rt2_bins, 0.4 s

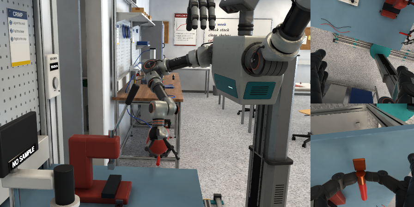R 406 -38 65, 1 37 -93, -98 19 7, 10, tips 0 -17 128, 23 87 141, 0 11 130, -23 86 141. L 381 406 647, 0 0 -100, 0 -100 0, 126, tips 0 76 145, 23 -74 147, 0 -74 147, -23 -74 147. Base. Camera 620 1269 603, -14 -97 -21, -99 14 2

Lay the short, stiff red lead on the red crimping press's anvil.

0 165 186 132 147 119 127 255 128 131 126 128 123 130 128 125 125 128 124 130 128 128 128 128 128 128 0 128 128 128 128 128 128 128 128 128 128 128 128 128 128 128
